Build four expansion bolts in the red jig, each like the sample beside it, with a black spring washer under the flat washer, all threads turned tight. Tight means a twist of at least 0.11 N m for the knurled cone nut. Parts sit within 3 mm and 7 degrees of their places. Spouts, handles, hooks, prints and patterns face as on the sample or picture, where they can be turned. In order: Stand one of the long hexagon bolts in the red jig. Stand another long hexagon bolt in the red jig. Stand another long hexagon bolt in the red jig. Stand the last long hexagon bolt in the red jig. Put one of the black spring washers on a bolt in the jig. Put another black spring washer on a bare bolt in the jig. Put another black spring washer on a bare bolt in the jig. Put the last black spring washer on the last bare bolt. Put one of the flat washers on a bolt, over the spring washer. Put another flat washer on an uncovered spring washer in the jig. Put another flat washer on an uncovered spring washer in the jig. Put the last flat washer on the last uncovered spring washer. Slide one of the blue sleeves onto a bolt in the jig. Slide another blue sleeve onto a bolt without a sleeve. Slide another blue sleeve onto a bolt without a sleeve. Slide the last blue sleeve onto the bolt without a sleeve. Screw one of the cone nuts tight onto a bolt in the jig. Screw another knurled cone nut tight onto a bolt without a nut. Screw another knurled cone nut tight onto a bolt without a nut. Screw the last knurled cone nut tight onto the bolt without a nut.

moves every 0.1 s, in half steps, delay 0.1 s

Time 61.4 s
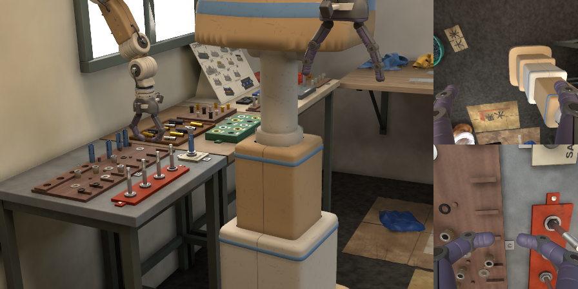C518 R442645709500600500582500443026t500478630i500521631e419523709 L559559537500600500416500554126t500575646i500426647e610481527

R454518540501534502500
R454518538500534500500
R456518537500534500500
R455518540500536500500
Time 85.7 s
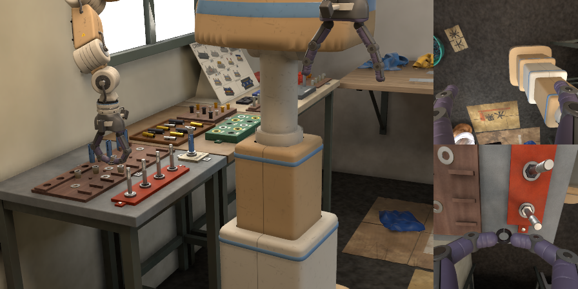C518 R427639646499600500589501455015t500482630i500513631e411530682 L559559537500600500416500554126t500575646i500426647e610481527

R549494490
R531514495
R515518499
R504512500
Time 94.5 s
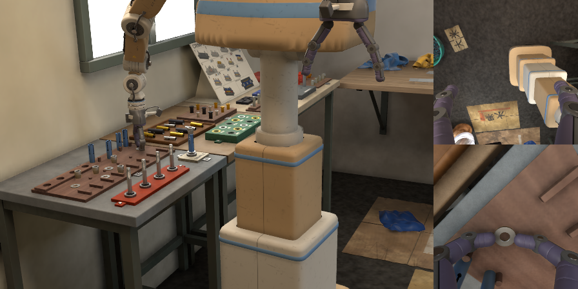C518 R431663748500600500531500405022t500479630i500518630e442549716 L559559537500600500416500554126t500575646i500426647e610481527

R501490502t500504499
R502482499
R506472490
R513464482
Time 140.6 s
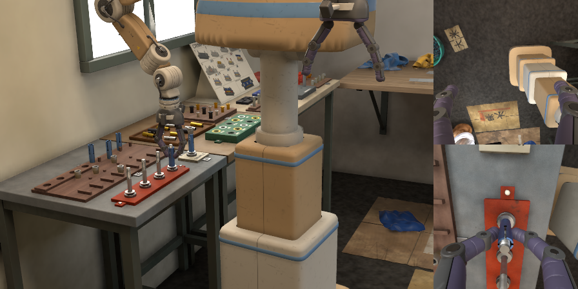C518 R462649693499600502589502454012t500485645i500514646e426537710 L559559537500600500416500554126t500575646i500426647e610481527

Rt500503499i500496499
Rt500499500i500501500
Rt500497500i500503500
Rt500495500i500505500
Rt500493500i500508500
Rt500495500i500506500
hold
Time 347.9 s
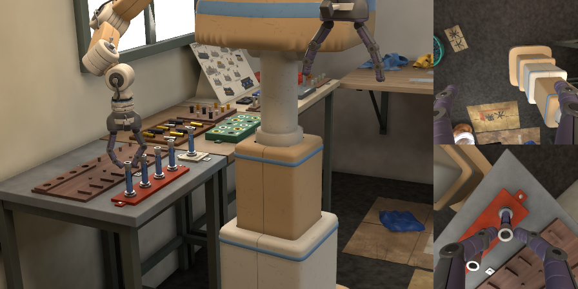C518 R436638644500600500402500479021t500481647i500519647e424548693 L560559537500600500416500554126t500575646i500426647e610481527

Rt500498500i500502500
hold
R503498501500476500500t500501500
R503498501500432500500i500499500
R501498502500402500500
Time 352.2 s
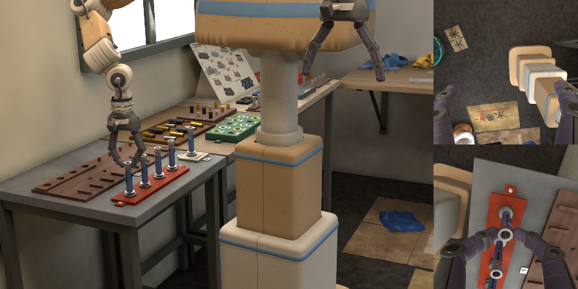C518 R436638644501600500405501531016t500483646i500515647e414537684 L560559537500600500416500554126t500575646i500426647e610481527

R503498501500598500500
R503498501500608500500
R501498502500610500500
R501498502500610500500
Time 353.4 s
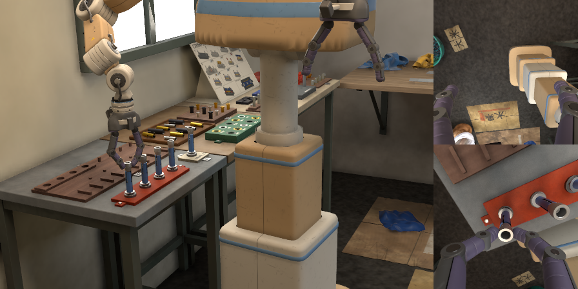C518 R436638644500600500587500550015t500484646i500516647e417541687 L560559537500600500416500554126t500575646i500426647e610481527

R503498501500610500500e502504499
R503498501500608500500
R501498502500610500500
R501498502502608499500
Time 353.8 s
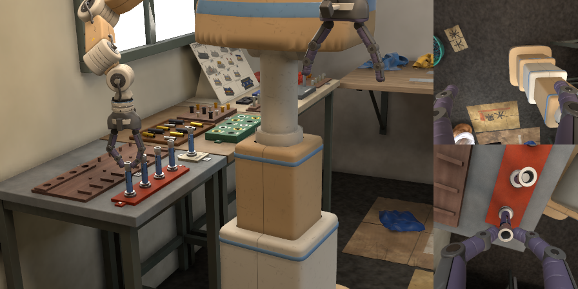C518 R436638643500600500595500470015t500484646i500516647e418542688 L560559537500600500416500554126t500575646i500426647e610481527

R503498501502610499500
R503498501500610500500
R501498502500610500500
R501498502500608500500
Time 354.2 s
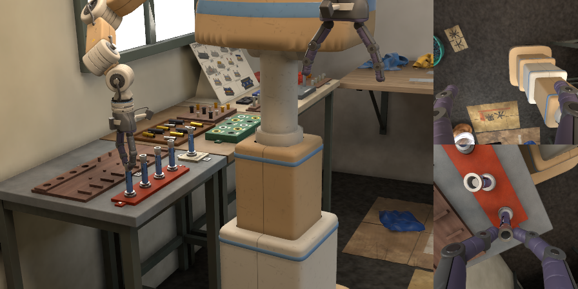C518 R436638643501600500543500410015t500484646i500516647e420544690 L559559537500600500416500554126t500575646i500426647e610481527

R502498504500610500500
R501498502501608502500
R503498501500610500500
R503498501500610500500
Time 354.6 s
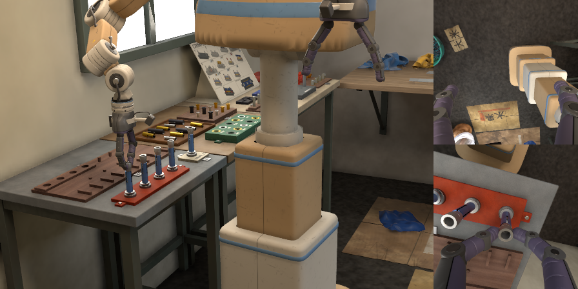C518 R436639644500600500463500407015t500484646i500516647e422546691 L560559537500600500416500554126t500575646i500426647e610481527

R501496502500608500500
R501498502500606500500
R503498501500584500500
R503496501501542502500
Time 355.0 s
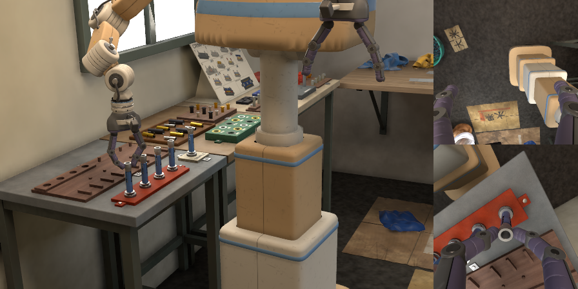C518 R436639644501600500407501464015t500484646i500516647e424548693 L559559537500600500416500554126t500575646i500426647e610481527

hold
R501498502500500500500
Re494494497
hold
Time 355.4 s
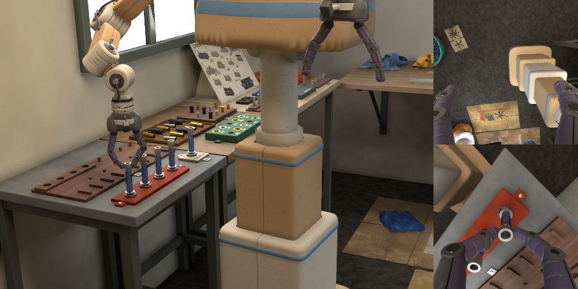C518 R436639644500600500402500481015t500484646i500516647e425549693 L559559537500600500416500554126t500575646i500426647e610481527

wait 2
Rt500503499i500495499
Rt500501500i500499500
Rt500498500i500502500
Rt500496500i500504500
Rt500495499i500506499
Ri500504499
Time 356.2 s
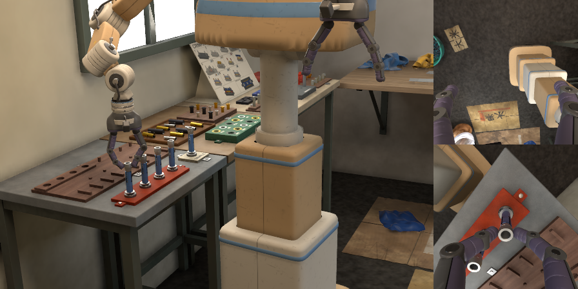C518 R436639644500600500402500481020t500481646i500518647e424548692 L560559537500600500416500554126t500575646i500426647e610481527

hold
hold
R503496501500476500500t500501500
R503496501500432500500
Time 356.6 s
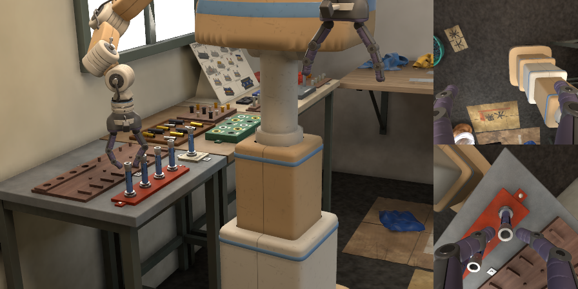C518 R436639644500600500402500481027t500478646i500522646e424548692 L560559537500600500416500554126t500575646i500426647e610481527

R501498502500402500500i500499500
R501498502500396500500
R503498501498394501500
R503498501499392498500
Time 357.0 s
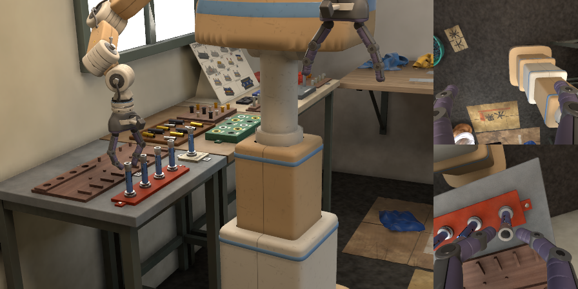C518 R436638644500600500432500427026t500479646i500521646e423547691 L559559537500600500416500554126t500575646i500426647e610481527

R501498502500392500500
R501498502500390500500
R501496502500390500500
R501498502500394500500
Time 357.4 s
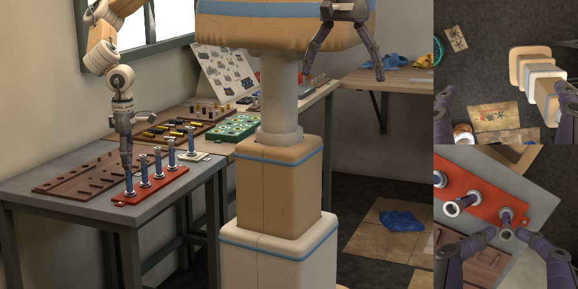C518 R436639644500600500508500400025t500479646i500521646e421545690 L559559537500600500416500554126t500575646i500426647e610481527

R503498501500394500500
R501496502500394500500
R501496502500390500500
R503498501500392500500
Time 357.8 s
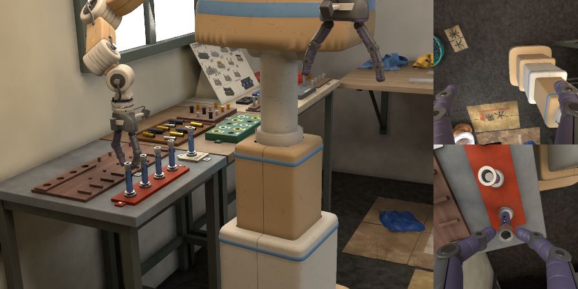C518 R436638644500600500577500437025t500479646i500521646e419543689 L559559537500600500416500554126t500575646i500426647e610481527

R503498501499394498500
R501498502497394499500
R501498502498392501500
R503498501500392500500
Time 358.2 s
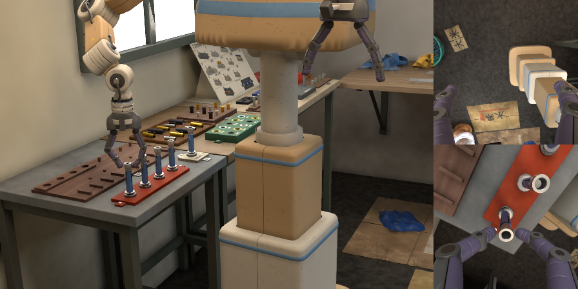C518 R436639644501600500599499513025t500479646i500521646e418541688 L559559537500600500416500554126t500575646i500426647e610481527

R503498501500392500500
R501496502498394501500
R501496502498394501500
R501498502500392500500
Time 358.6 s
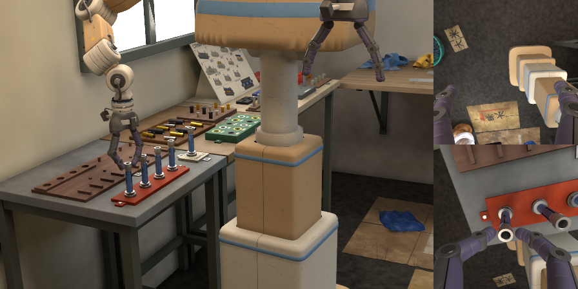C518 R436639644501600500559500581025t500479646i500521646e417540687 L559559537500600500416500554126t500575646i500426647e610481527

R503498501500392500500
R503498501500394500500e491490487
R501498502500418500500
R501496502500460500500
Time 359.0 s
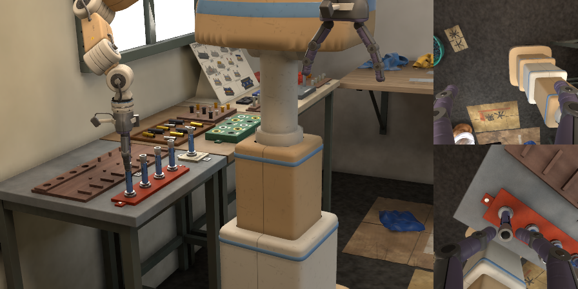C518 R436639644500600500481500598025t500479646i500521646e415538685 L559559537500600500416500554126t500575646i500426647e610481527

R503496501500490500500
hold
R501498502
R501498502
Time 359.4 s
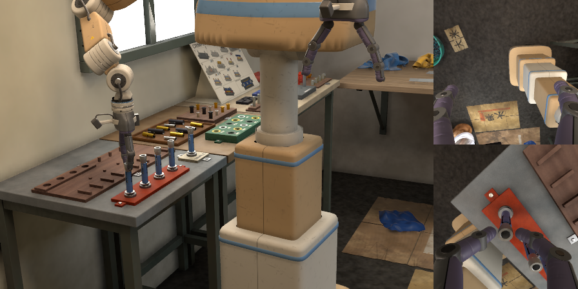C518 R436638644501600500464500593025t500479646i500521646e415538684 L560559537500600500416500554126t500575646i500426647e610481527

Rt500504500i500496500
hold
Rt500504500i500495500
Rt500504500i500495500
Rt500499500i500498500
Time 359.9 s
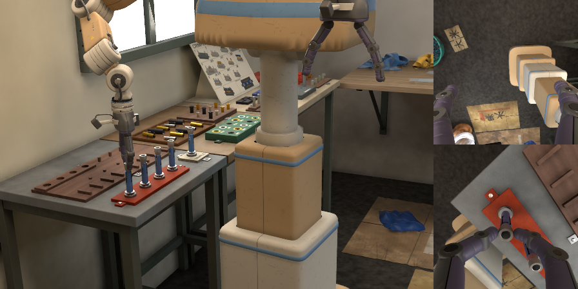C518 R436638644501600500464500593018t500482646i500517647e415538684 L559559537500600500416500554126t500575646i500426647e610481527

Rt500502499i500496498
Rt500505498i500492497
Ri500493497
R503498501498522501500t500506498
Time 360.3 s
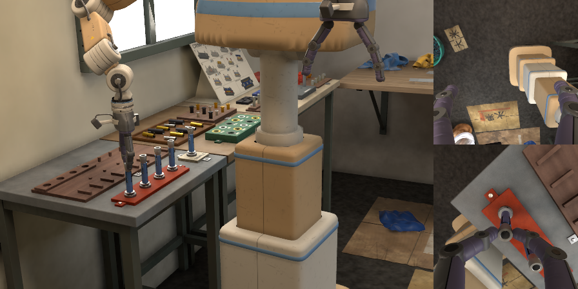C518 R436638644501600500464500593016t500483646i500516646e415538684 L559559537500600500416500554126t500575646i500426647e610481527

R503498501500562500500
R501498502500588500500
R501498502500598500500i500493498
R501498502500602500500
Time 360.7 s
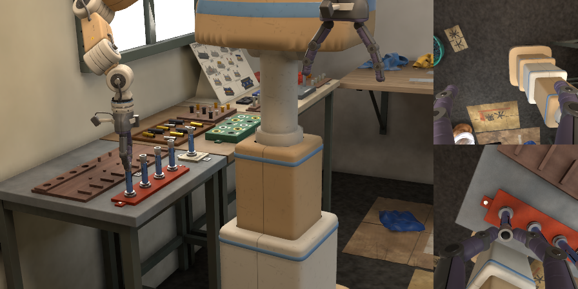C518 R436639644500600500513500599016t500483645i500516646e415538685 L560559537500600500416500554126t500575646i500426647e610481527

R503498501500598500500
R503498501500596500500
R501498502500598500500
R501498502500600500500
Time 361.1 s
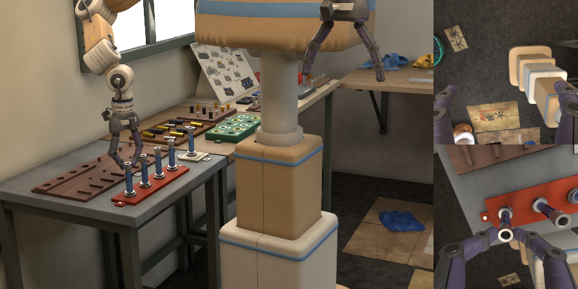C518 R436639644501600500577500564016t500483645i500516646e417540687 L559559537500600500416500554126t500575646i500426647e610481527

R501498502502600499500
R501498502502600499500
R501498502501600502500
R501498502501600502500
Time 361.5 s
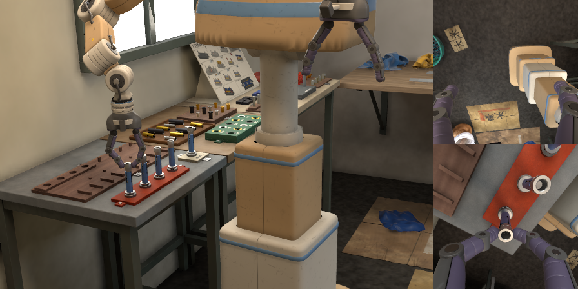C518 R436639644501600500600499494016t500483645i500516646e418541688 L560559537500600500416500554126t500575646i500426647e610481527

R503498501500598500500
R503498501500598500500
R501498502500598500500e502504499
R501498502500576500500
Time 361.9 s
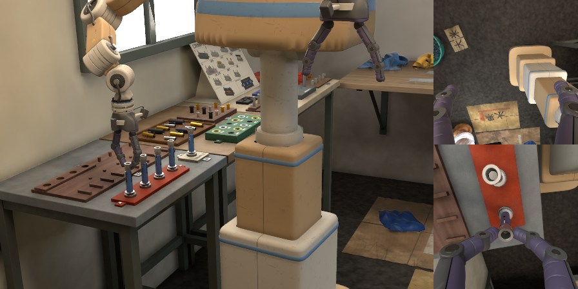C518 R436639644500600500569500428016t500483645i500516646e420543689 L560559537500600500416500554126t500575646i500426647e610481527

R501496502500536500500
hold
hold
Rt500507498i500489496
R501498502500506500500t500514495i500479491
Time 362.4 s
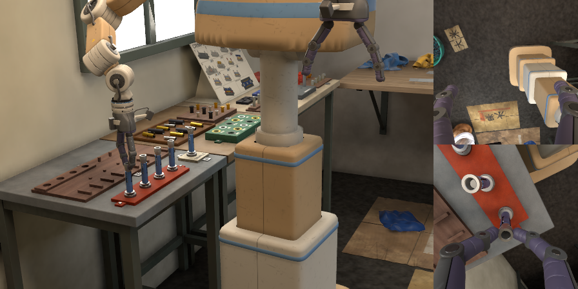C518 R436639644501600500549500413016t500483645i500516646e420544689 L559559537500600500416500554126t500575646i500426647e610481527

R501498502500532500500t500521490i500469483
R503498501500558500500t500522489i500468482
R503498501500572500500t500522489i500467482
R501496502500576500500
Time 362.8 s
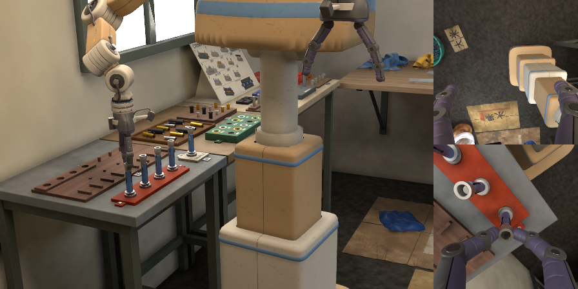C518 R436639644501600500528500404013t500485645i500515646e420544690 L559559537500600500416500554126t500575646i500426647e610481527

R501496502501576502500
R503496501501574502500
R503496501500576500500
R503496501500574500500
